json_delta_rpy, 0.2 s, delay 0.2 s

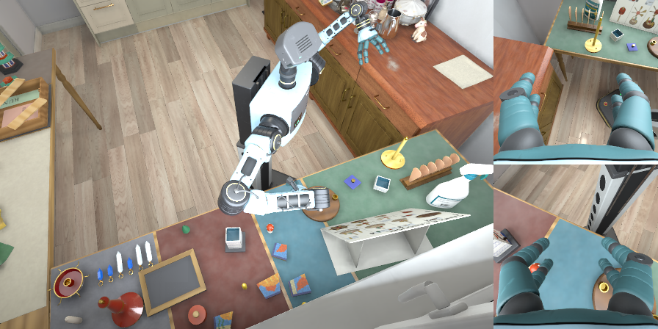R 187 -306 157, -65 17 -74, 26 97 -1, 74, tips 19 -45 131, 19 45 131, -19 45 131, -19 -45 131. L 299 465 329, 62 -36 -70, -50 -87 0, 112, tips 19 66 131, 19 -66 131, -19 -66 131, -19 66 131. Base. Camera 367 -823 1233, -30 45 -84, 88 47 -7

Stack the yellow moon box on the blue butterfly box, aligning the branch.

{"right": {"position": {"x": 28.8, "y": 37.6, "z": -2.3}, "rotation": {"roll": -0.1, "pitch": -0.2, "yaw": -6.9}}}
